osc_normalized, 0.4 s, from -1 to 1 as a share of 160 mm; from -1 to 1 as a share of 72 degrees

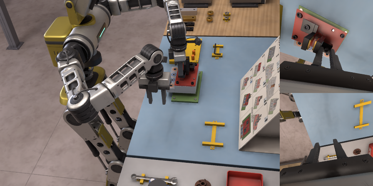R 395 -281 1079, 0 0 -100, 100 1 0, 40. L 438 1 1002, 0 1 -100, 20 -98 -1, 21. Base. Camera 670 -1291 2017, -24 72 -65, 97 22 -12

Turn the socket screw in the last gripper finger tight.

[0.000, 0.000, 0.000, 0.000, 0.000, 0.000, 0.27, 0.014, -0.022, 0.000, -0.004, -0.011, 0.698, 0.69, 0.000, 0.000, 0.000]
